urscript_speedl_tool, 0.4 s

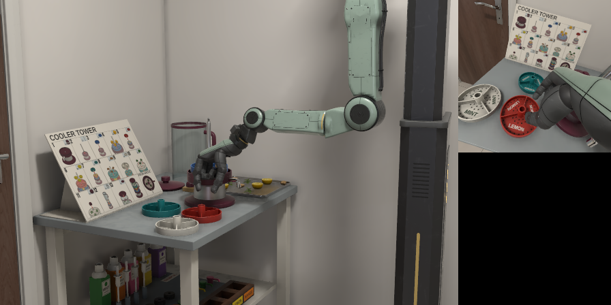R -74 453 1959, -20 93 -32, -84 0 54, 21, tips 19 28 148, 20 84 150, 8 52 89, -13 49 80. Camera 548, 0 17 98, 100 1 0

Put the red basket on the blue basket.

speedl(in_tool([0.002, 0.000, 0.011, 0.00, 0.01, 0.01]), a=5)
rq_move(208)
set_thumb([0.000, 0.000, 0.000])
set_index([0.000, 0.000, 0.000])
set_middle([0.000, 0.000, 0.000])
set_ring([0.000, 0.000, 0.000])
